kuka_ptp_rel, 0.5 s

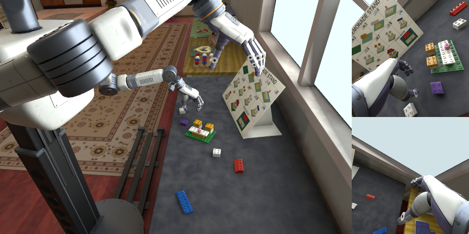R joints 109 3 -84 71 -109 88 -113, 620 76 491, 0 0 -100, 100 0 0, 96, tips 15 -12 123, 21 106 124, 4 106 125, -13 107 122, -28 104 102. L joints -21 28 29 110 37 -63 -4, 390 491 69, 1 0 -100, -98 -19 -1, 47, tips 15 -16 124, 24 -78 126, 6 -78 125, -10 -40 65, -22 -40 58. Torso joints 760. Base. Camera 663 -511 734, -28 77 -57, 95 31 -6

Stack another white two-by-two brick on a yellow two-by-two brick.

R: PTP_REL {A1 0.02, A2 0.01, A3 0.02, A4 -0.06, A5 0.03, A6 0.00, A7 -0.07}
L: PTP_REL {A1 -6.44, A2 -4.07, A3 8.19, A4 -1.45, A5 -0.26, A6 3.94, A7 1.62}
L: SET_little({little_x 0.6, little_y 0.5, little_z 1.1})
